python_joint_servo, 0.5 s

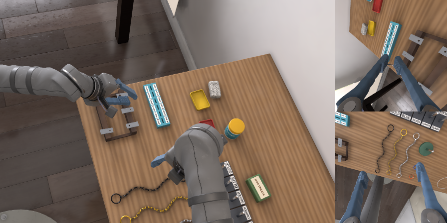R joints 93 54 -86 108 133 -118 94, 497 -272 237, 0 0 -100, 0 -100 0, 124. L joints 40 21 -51 104 48 -87 -26, 627 21 99, 63 -29 -72, -70 20 -69, 15. Camera 177 -327 1211, 41 19 -89, 69 -71 16
right.servo_j([1.628, 0.951, -1.505, 1.890, 2.327, -2.052, 1.635])
right.gripper.move(0.124)
left.servo_j([0.695, 0.367, -0.884, 1.810, 0.843, -1.518, -0.461])
left.gripper.move(0.015)

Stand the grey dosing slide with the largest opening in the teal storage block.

right.servo_j([1.628, 0.952, -1.504, 1.891, 2.327, -2.051, 1.634])
left.servo_j([0.798, 0.012, -0.572, 1.317, 0.846, -1.662, 0.351])
left.gripper.move(0.009)
